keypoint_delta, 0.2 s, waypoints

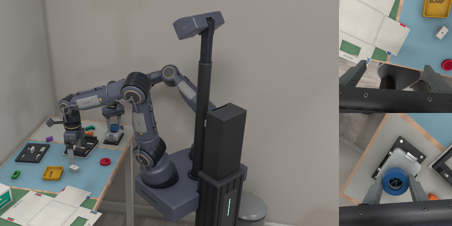R -275 1014 1824, 0 100 0, -85 0 -52, 47. L -368 875 1340, 0 100 0, 2 0 100, 110. Base. Camera 1089, 1 45 89, 100 -3 0

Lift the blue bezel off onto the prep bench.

R500500501476500509524500490 L500500500
